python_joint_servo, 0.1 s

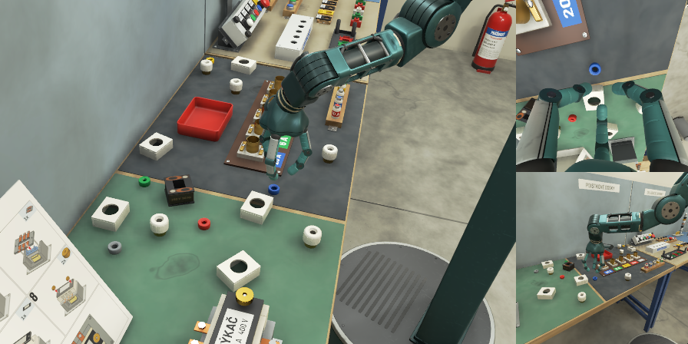R joints -67 25 58 -34 -78 -87, 297 398 82, -8 11 -99, -94 31 12, 37, tips 0 -27 153, 23 13 153, -23 13 153. Torso joints 831. Base. Camera -130 1139 749, 42 -66 -62, -80 -59 8
arm.servo_j([-1.163, 0.430, 1.012, -0.589, -1.353, -1.519])
arm.gripper.move(0.037)
arm.move_thumb(0.000, -0.027, 0.153)
arm.move_index(0.023, 0.013, 0.153)
arm.move_middle(-0.023, 0.013, 0.153)
torso.move(0.831)
base.move(0.000, 0.000, 0.000)

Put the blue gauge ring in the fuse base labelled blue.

arm.servo_j([-1.169, 0.414, 1.023, -0.620, -1.275, -1.644])
arm.move_index(0.023, 0.014, 0.153)
arm.move_middle(-0.023, 0.014, 0.153)
